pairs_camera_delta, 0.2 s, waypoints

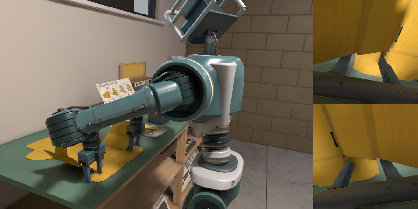R -114 215 1255, -8 98 19, 41 -14 90, 63. L -250 279 963, -1 96 29, 41 -26 87, 63. Base. Camera 526, 5 -97 -24

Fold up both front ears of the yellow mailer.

R: position x=-4 y=+2 z=-8 rotation rx=-0.7 ry=+0.0 rz=+0.1 grip=-1 | L: position x=+2 y=-1 z=+8 rotation rx=+0.3 ry=+0.1 rz=-0.2 grip=-1
